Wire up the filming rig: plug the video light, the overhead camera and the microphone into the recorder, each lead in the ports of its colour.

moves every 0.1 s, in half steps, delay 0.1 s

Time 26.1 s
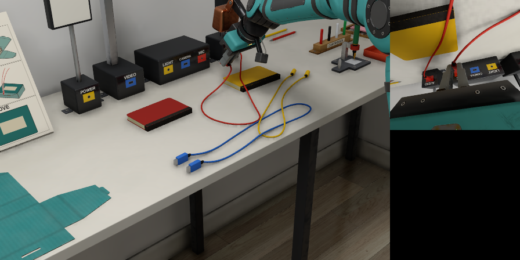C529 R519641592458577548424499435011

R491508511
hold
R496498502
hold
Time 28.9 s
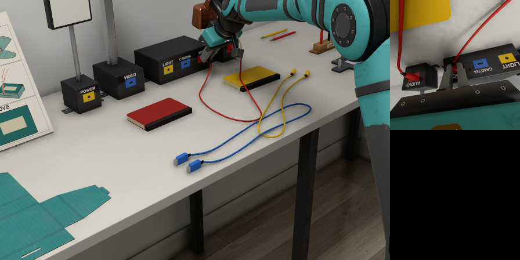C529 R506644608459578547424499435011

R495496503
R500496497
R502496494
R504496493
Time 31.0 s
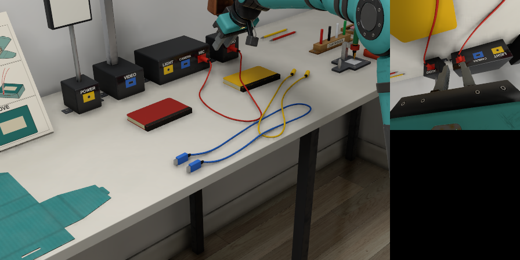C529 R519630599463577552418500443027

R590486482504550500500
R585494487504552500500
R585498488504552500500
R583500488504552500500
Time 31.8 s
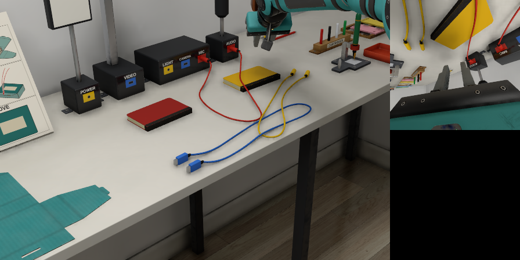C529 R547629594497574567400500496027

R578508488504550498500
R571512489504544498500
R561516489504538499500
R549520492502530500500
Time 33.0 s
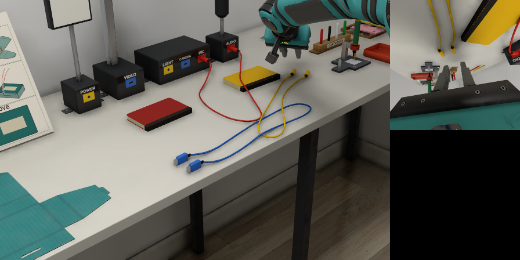C529 R566637592525572565407500536027

hold
R501504502
R503514507
R507534517
R510550526
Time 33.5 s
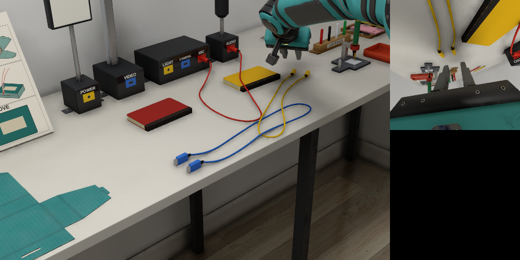C529 R566638593525572564407500536027

R512560530
R511562528
R510550520
R506536510
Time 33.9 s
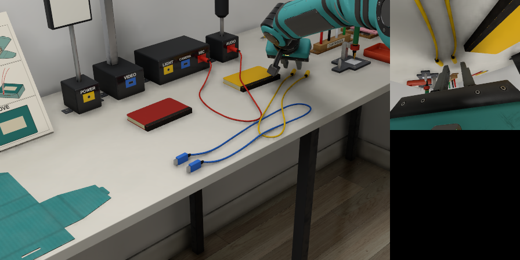C529 R568648598525572564407500536027

R503518503
R500506500
hold
hold
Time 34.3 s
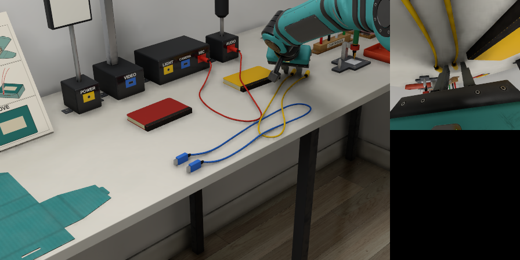C529 R569652599525572565407500536027

hold
hold
R501496497500500500473
hold
hold
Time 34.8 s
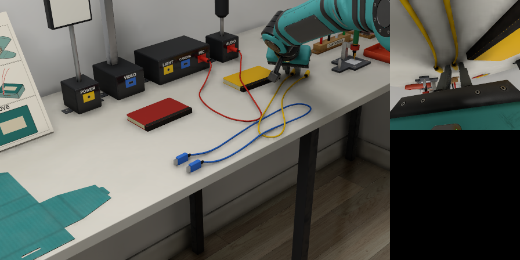C529 R569652599525572564407500536012

hold
R499490496
R496478495
R490456491502498499500
R478428483502496499500
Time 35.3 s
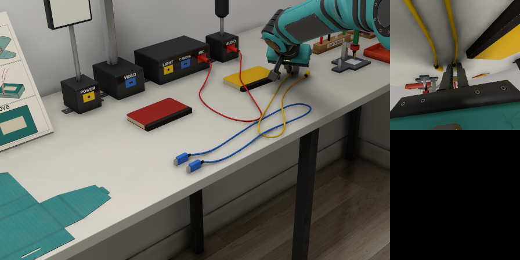C529 R569651599525572564407500536011

R458412469501490502500
R433408453501484502500
R409422442500478500500
R391438433500472500500
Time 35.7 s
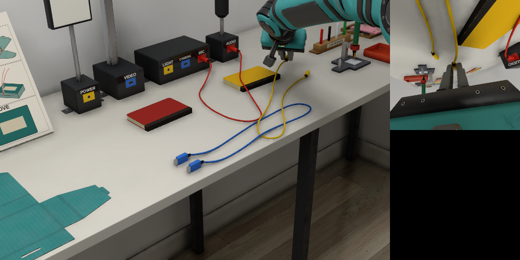C529 R563640595522572566405500532011

R382456429500470500500
R379466426498468501500
R375472425498468500500
R376474426498468502500
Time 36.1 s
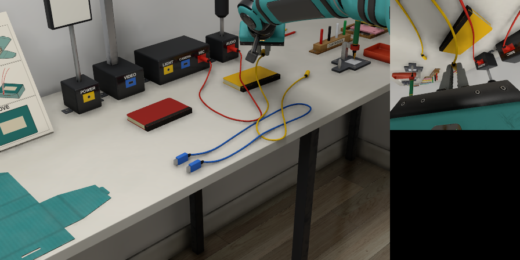C529 R543631583510572569401501514011

R374480425500468502500
R376482424500468502500
R373484424500468500500
R373486423500468500500
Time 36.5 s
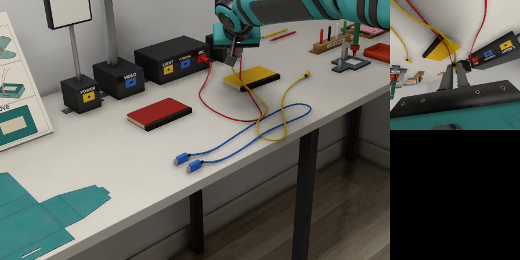C529 R522628571498572569400500497011

R374488423498466502500
R373492423498466502500
R374496423498466502500
R375500422500466502500
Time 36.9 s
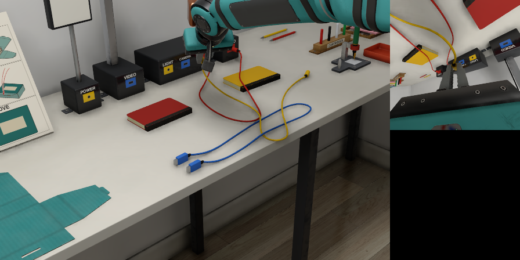C529 R501626558485572567402500478011

R375504422500466502500
R375510422499466502500
R375516421500466500500
R376526422500466500500
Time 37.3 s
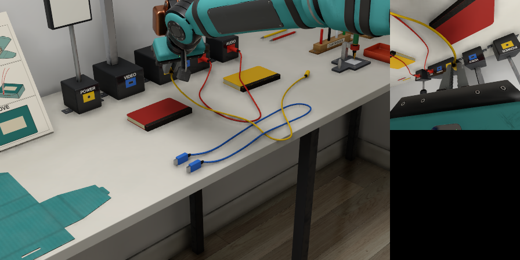C529 R481627546473573563408500461011

R379534427500466500500
R384544433499468502500
R393548445499470502500
R406550461499474502500
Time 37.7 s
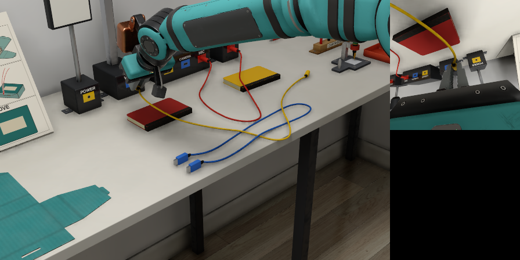C529 R461633534462573558417501445011

R423544481499482502500
R440538497499488502500
R457528509499492502500
R471520513
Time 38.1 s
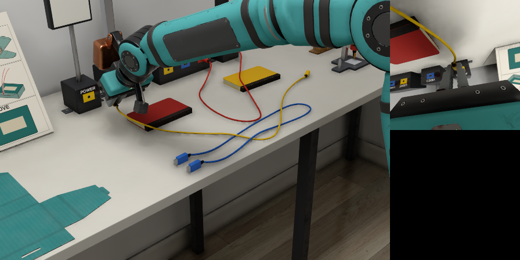C529 R448640531456573553423500436011

R483514511
R489508509
R493504505
R496502505
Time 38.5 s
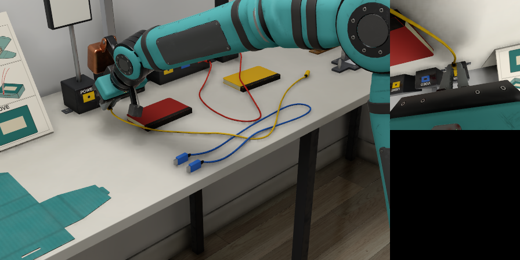C529 R445643533455573552424500435011

hold
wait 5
R503496500
R504496501
hold
